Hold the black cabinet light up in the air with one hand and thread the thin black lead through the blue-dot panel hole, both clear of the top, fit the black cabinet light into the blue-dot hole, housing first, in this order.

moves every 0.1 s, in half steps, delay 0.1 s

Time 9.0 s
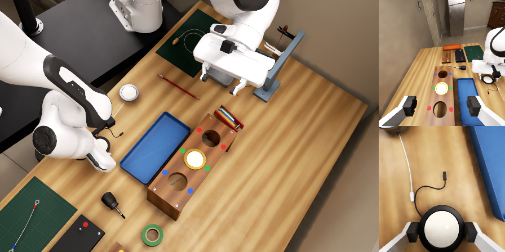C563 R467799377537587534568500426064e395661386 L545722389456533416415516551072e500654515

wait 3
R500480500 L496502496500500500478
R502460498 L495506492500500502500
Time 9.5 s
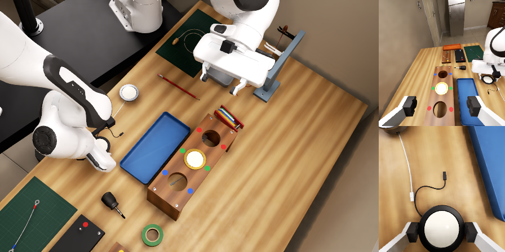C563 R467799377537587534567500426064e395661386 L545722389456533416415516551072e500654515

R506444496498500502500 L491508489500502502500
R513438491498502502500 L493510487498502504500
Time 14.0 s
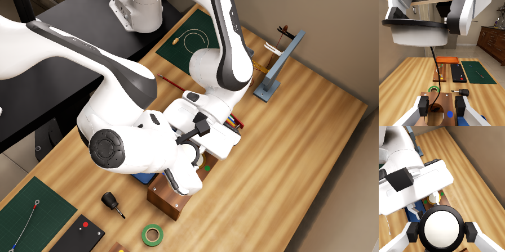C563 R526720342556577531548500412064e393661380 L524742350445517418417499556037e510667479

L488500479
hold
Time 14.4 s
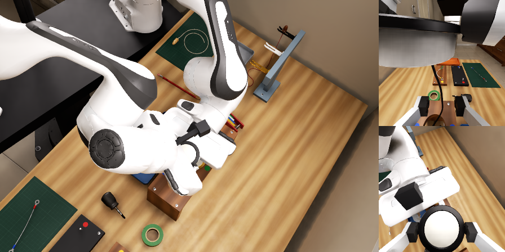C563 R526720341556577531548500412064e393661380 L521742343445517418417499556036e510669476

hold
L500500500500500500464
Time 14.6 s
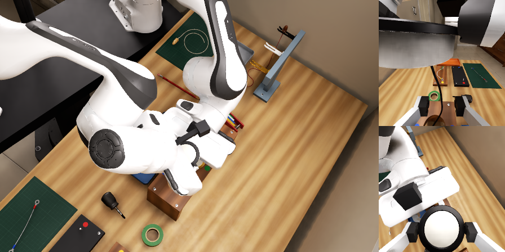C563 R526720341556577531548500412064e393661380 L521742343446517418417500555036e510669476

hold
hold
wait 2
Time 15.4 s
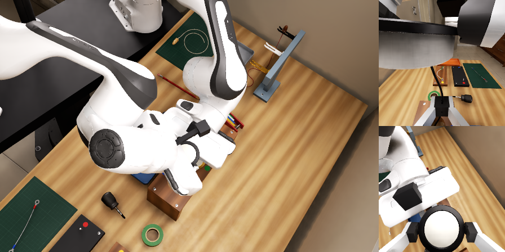C563 R526720341556577531548500412064e393661380 L521742343446517418417500555000e510669476

hold
hold
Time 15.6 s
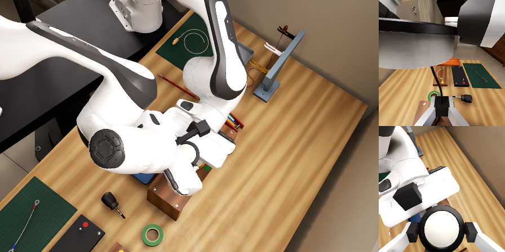C563 R526720341556577531548500412064e393661380 L521742343446517418417500555000e510669476

hold
hold
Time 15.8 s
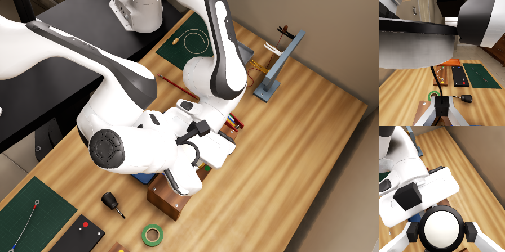C563 R526720341556577531548500412064e393661380 L521742343446517418417500555000e510669476

hold
hold
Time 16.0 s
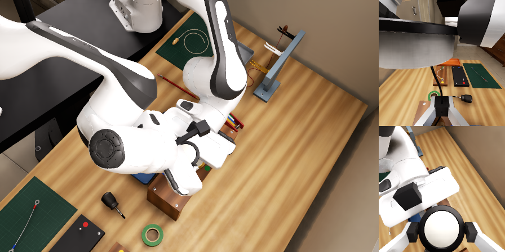C563 R526720341556577531548500412064e393661380 L521742343446517418417500555000e510669476

R498504496 L500502500502500498500
R487520481500502500500 L501516492511500493500
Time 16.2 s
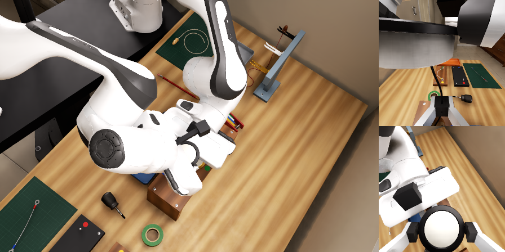C563 R526720341556577531548500412064e393661380 L521742343446517418417500555000e510669476

R475538462500506500500 L497530486517500487500
R468550453500508500500 L495540482521500486500
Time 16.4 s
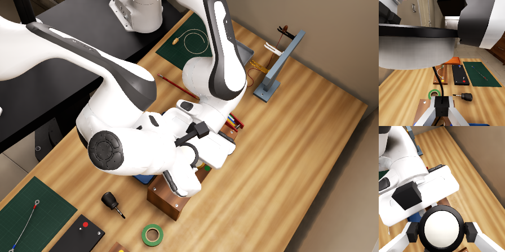C563 R525722340557577530547500412064e393661380 L521743343446521418417500555000e510670475

R469554459500508500500 L497542484523498486500
R475558466500508500500 L497540488525498484500
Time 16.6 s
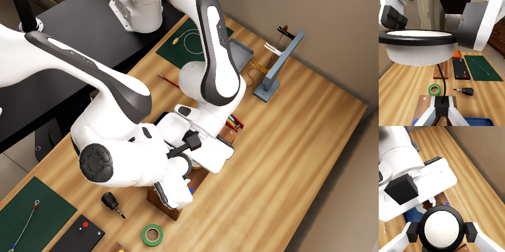C563 R522726336557577529545500411064e392661379 L520747341447528420417500555000e509671473

R476562470500508500500 L497540490528500482500
R478562476 L499538492530500480500
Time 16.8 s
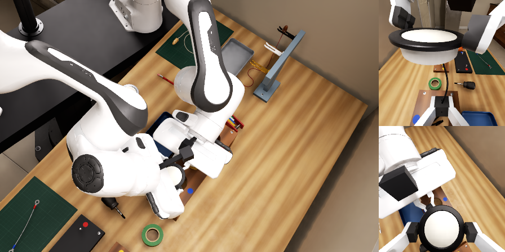C563 R519732332558576527543500409064e393662378 L520751340449538423416500555000e508673471

R481560484500504500500 L500538498530500478500
R487554489 L500534500530498478500
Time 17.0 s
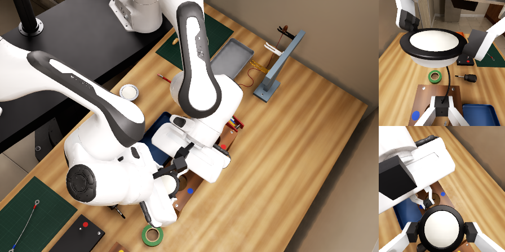C563 R515741328559576526540500408064e393662376 L520757338453553429417499555000e506674469

R491550493 L500534502530498480500
R492548495500502502500 L500534502530500480500
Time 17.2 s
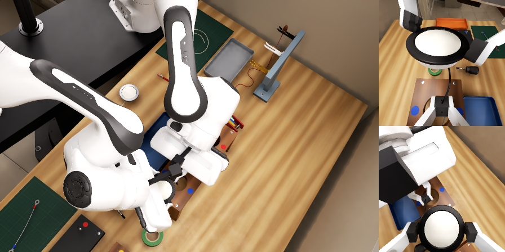C563 R514747327560576525539500408064e394663375 L520760338458564436417500555000e504675467

R494540496 L502532502528500480500
R496534498 L500528500526498482500
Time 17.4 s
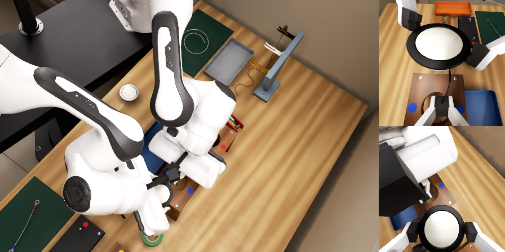C563 R513751326560576525539500408064e396664374 L520764339461572442417500555000e502677465

R496532498 L500528502523498484500
R502526502 L504524504521500486500
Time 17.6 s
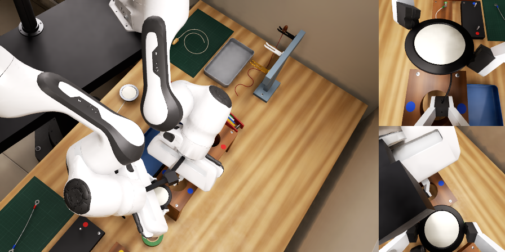C563 R513756326560576525538500408064e397665372 L520768339468582452416500555000e500679463

R506522504 L508522505519500487500
L506512502513500491500
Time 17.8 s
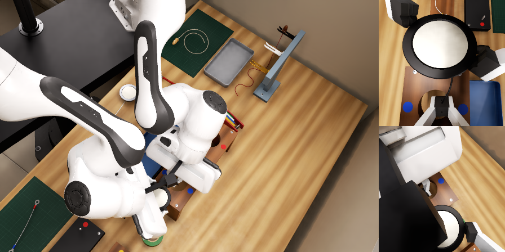C563 R513759326560576525538500408064e398666371 L521770339473587459416500555000e498680462

R500502500
hold
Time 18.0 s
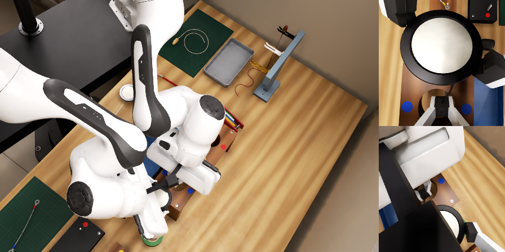C563 R513761326559577525538500408064e399667371 L521772339476590463416500555000e497681460

L502500500
hold
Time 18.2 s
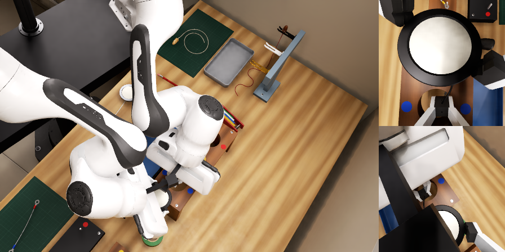C563 R513761326560577524538500408064e399667371 L521772340477590464416500555000e497681460

hold
hold
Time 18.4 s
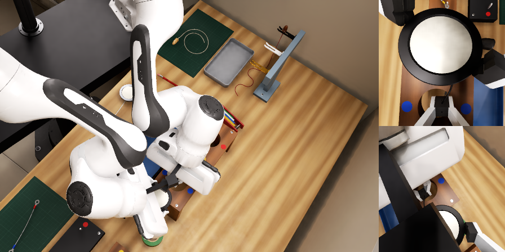C563 R513761326560577524538500408064e399667371 L521772340477590464416500555000e497681460

hold
L500500500500500500522
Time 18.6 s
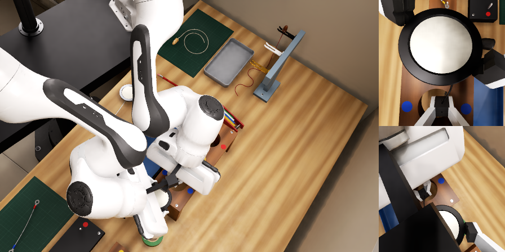C563 R513761326560577524538500408064e399667371 L521772339477590464416500555000e497681460

hold
hold
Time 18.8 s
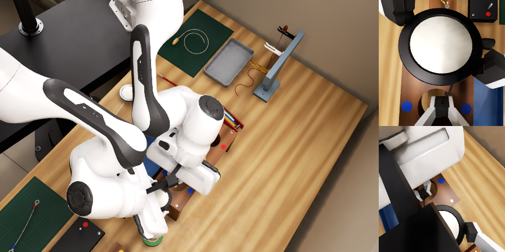C563 R513761326560577525538500408064e399667371 L521772340477590464416500555000e497681460

hold
hold
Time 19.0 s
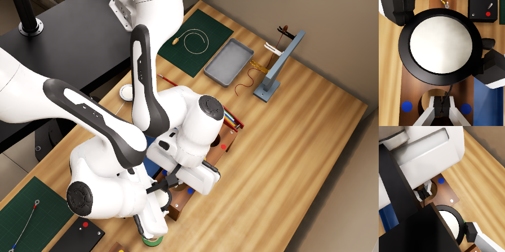C563 R513761326560577525538500408064e399667371 L521772340477590464416500555012e497681460

hold
hold
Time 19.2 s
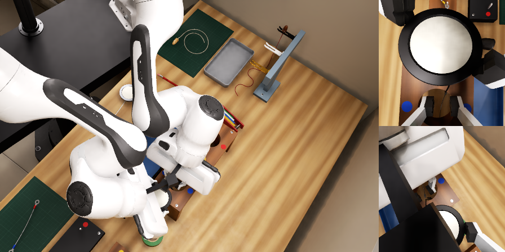C563 R513761326560577525538500408064e399667371 L521772339477590464416500555022e497681460

L507488513
L520470532500500500505e498472526
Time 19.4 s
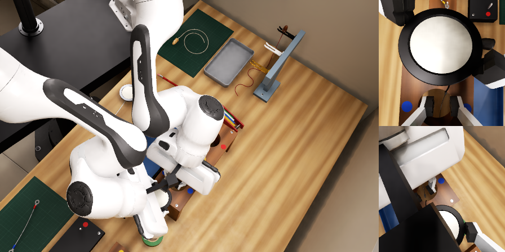C563 R513761326560577525538500408064e399667371 L521772339477590464416500555022e497681460

R502498504 L530446551
R504496506500498500500 L525432560500500502521
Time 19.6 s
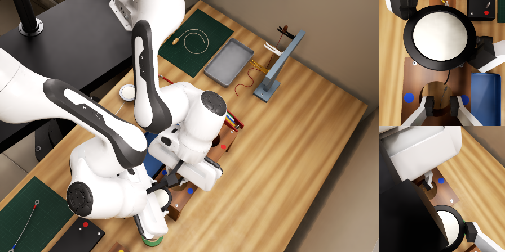C563 R513761326559577525538500408064e399667371 L524769343477590463416501555022e497678463

R505494512 L517422566
R505492514500498500500 L507416563502502500537
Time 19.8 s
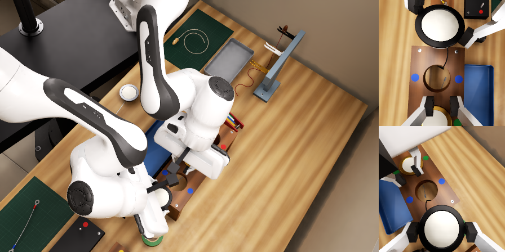C563 R513761326559577525538500408064e399666371 L526764348477590463416501555022e498672470

R507490517500496500500 L497412562
R507490517 L495412560502500500515
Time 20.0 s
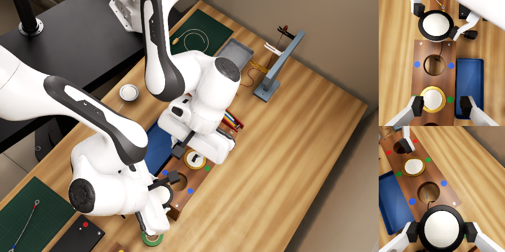C563 R514760328559577525539500408064e398666372 L528752356476590463416500555059e498666478

R507490517500498500500 L495414560
R507492515498496500500 L495414560502500500506
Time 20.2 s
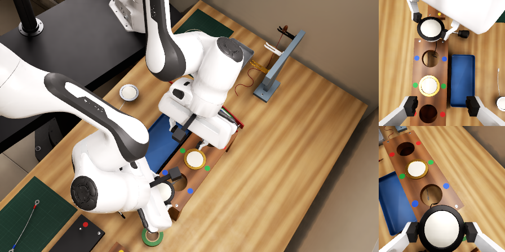C563 R515759330559577526541500409064e398666372 L527742363476590463416501555074e498661487

R505494510 L494428550
R503496508 L495450534
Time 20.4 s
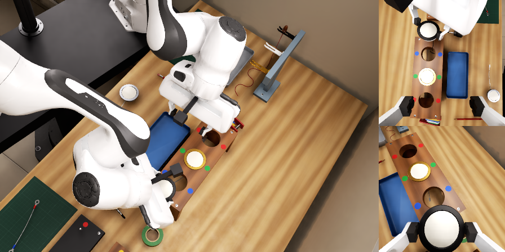C563 R516758332558577527542500409064e398666373 L527733370476590463416501554080e499657497

R502498504 L497474518
hold
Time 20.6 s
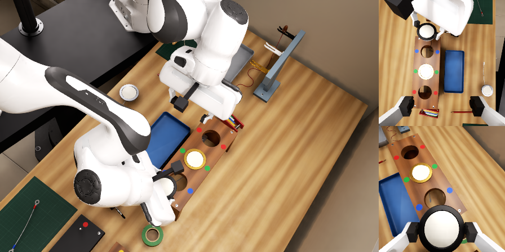C563 R516757333558577526542499409064e398665374 L527727374476590463416501555080e500656502

hold
L498500500
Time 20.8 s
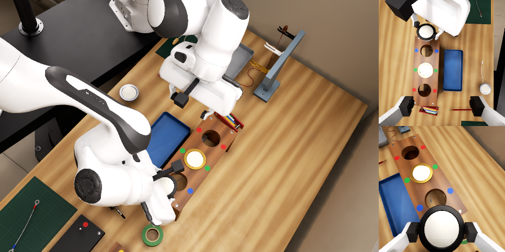C563 R516757333558577527542499409064e398665374 L527726375476590463416500555080e500656504

R500500500
L500500500
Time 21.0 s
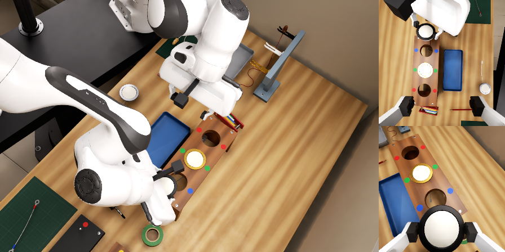C563 R516757333558577527542499409064e398665374 L526726375476590463416500555080e500656504

hold
hold
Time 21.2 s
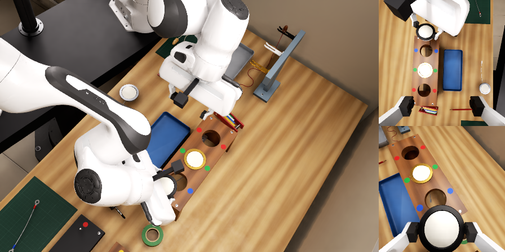C563 R516757333558577527542499409064e398665374 L526726375476590463416500555080e500656504

hold
R517504515500496498500
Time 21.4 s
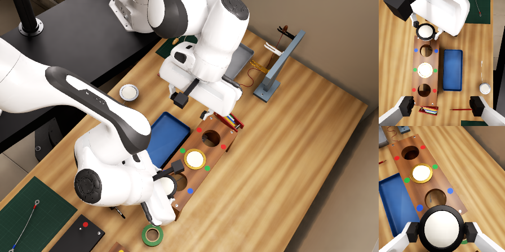C563 R516757333558577527542499409064e398665374 L526726375476590463416500555080e500656504

R533508533498494498500
R541514541496492498500
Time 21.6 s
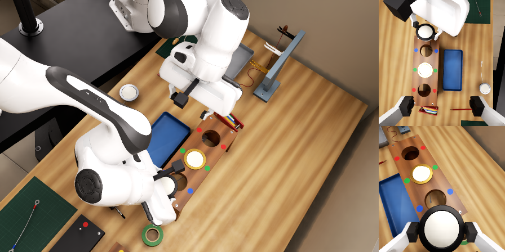C563 R517757334558576527543499410064e399666373 L526726375476590463416500555080e500656504

R537516535494494498500
R524526522496496498500
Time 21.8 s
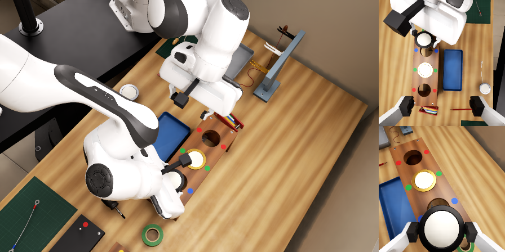C563 R522759339558576528546498411064e402667373 L526726375476590463416500555080e500656503

R513532513
R506534504
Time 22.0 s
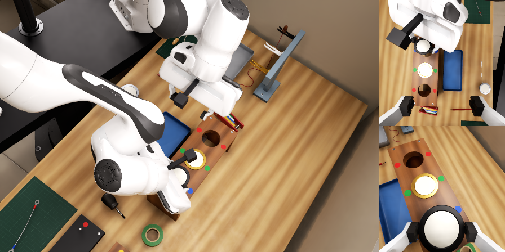C563 R525762342558577528548496412064e404669373 L526726375476590463416500555080e500656503

R502534502
R500524500
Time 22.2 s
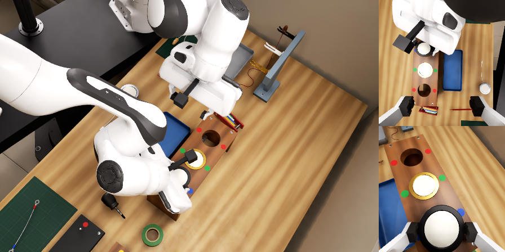C563 R526765342558576528548496412064e406671372 L526726375476590463416500555080e500656504

R498514498
R496506498
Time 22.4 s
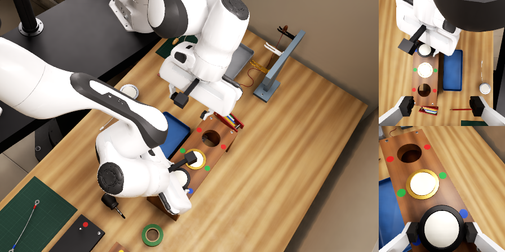C563 R526768342558576528548496412064e407672371 L526726375476590463416500555080e500656504

R494502498
R496502498498500504500
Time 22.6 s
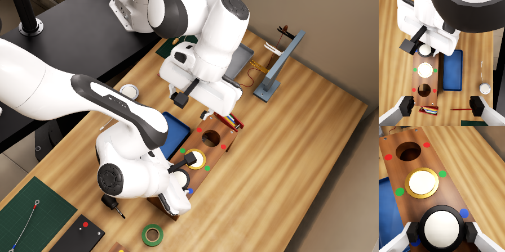C563 R526769342558576528548496412064e407672370 L526726375476590463416500555080e500656504

R498504500495500508500
R500506500493500513500
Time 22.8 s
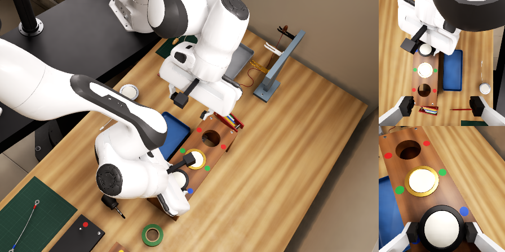C563 R525769342558577528547496412064e407672371 L526726375476590463416500555080e500656504

R500508500491500517500
R502510500491500515500
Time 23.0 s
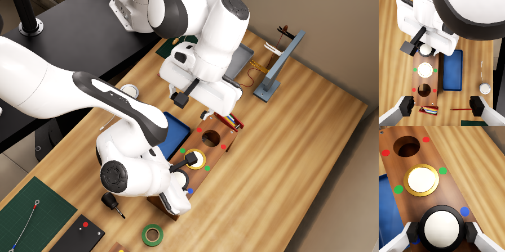C563 R525770342553581525548496412064e408672372 L526726375476590463416500555080e500656504

R502510500493500511500
R500506502496500506500
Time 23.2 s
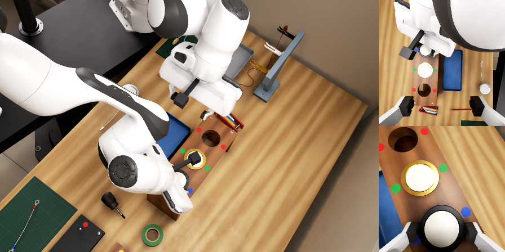C563 R526771342548585523548496412064e409672373 L526726375476590463416500555080e500656503

hold
hold
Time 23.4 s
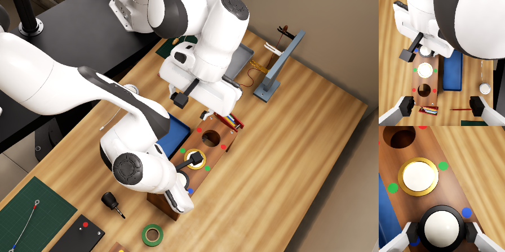C563 R526772342545587521548496413064e410673374 L526726375476590463416500555080e500656503

hold
hold
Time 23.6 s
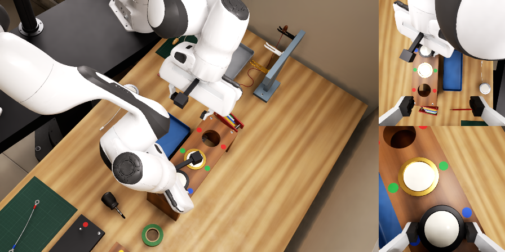C563 R526772342546586521548496413064e410673374 L526726375476590463416500555080e500656504

hold
hold
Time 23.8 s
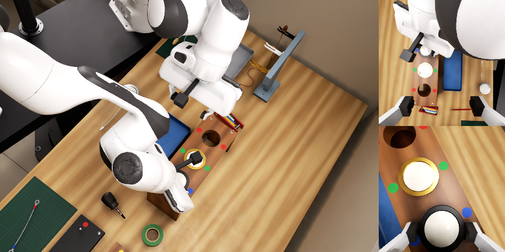C563 R526772342546586521548496413064e410673374 L526726375476590463416500555080e500656504

hold
R500502500500500500510
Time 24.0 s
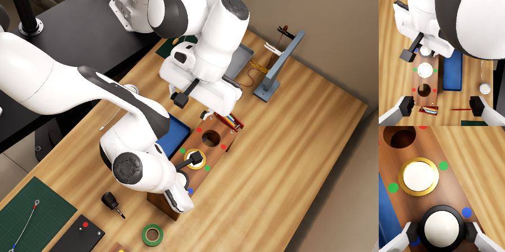C563 R526772342546586521548496413064e410673374 L526726375476590463416500555080e500656504

hold
hold
hold
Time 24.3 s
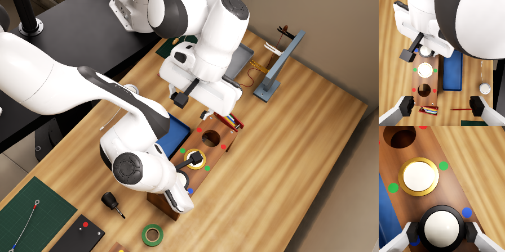C563 R526772342546586521548496413064e410673374 L526726375476590463416500555080e500656504

hold
R500502502
